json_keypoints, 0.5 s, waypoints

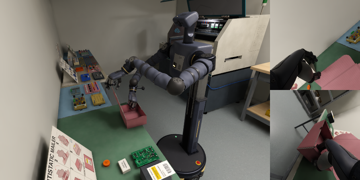R 492 -86 899, 42 -4 -91, 2 100 -3, 4, tips 12 33 123, 22 51 123, 6 51 121, -10 43 56, -22 42 51. L 645 45 1183, 26 -3 -97, -96 10 -26, 36, tips 15 -21 124, 24 -72 125, 6 -73 125, -10 -40 66, -21 -39 60. Base. Camera 790 947 1613, -28 -85 -45, -94 34 -5
{"right": {"points": [442.6, -81.3, 1008.1, 492.2, -97.3, 899.4, 492.7, -73.7, 898.7], "thumb": [12.5, 32.7, 122.8], "index": [22.5, 51.2, 123.2], "middle": [5.7, 51.4, 121.0], "ring": [-10.4, 42.9, 55.6], "little": [-22.2, 42.2, 51.0]}, "left": {"points": [614.5, 48.5, 1298.5, 618.2, 48.0, 1175.3, 672.1, 42.3, 1189.8], "thumb": [15.0, -21.3, 124.1], "index": [23.7, -72.2, 125.2], "middle": [6.4, -72.7, 125.0], "ring": [-10.0, -40.3, 66.2], "little": [-21.3, -39.0, 59.6]}, "base": [0.0, 0.0, 0.000]}

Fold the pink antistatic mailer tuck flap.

{"right": {"points": [444.6, -81.9, 995.2, 492.5, -96.6, 885.7, 492.8, -76.6, 885.0], "thumb": [17.4, 58.6, 112.9], "index": [20.9, 42.9, 119.5], "middle": [5.5, 45.1, 118.2], "ring": [-10.5, 43.1, 55.2], "little": [-21.8, 42.3, 51.2]}, "left": {"points": [611.2, 49.6, 1276.5, 619.7, 48.5, 1154.6, 663.4, 43.9, 1166.2], "thumb": [15.0, -26.4, 124.1], "index": [23.7, -65.4, 125.3], "middle": [6.4, -66.9, 125.0], "ring": [-10.1, -40.3, 66.3], "little": [-20.5, -38.6, 59.7]}}
